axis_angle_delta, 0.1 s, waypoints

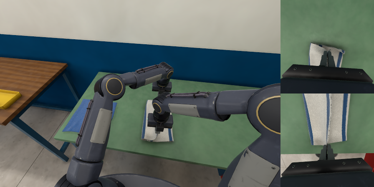R 372 -22 917, 0 0 -100, 8 -100 0, 2. L 623 -19 916, 14 1 -99, 7 -100 0, 2. Base. Camera 53 14 1501, 69 12 -71, 17 -99 0

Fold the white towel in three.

right position: 0.4 -4.5 -4.0; rotation: 0.08 -0.55 -0.83 0.2; gripper: 0.0
left position: 0.4 -4.5 -4.0; rotation: -0.42 0.57 -0.71 0.3; gripper: 0.1
base: 0.0 0.0 0.0
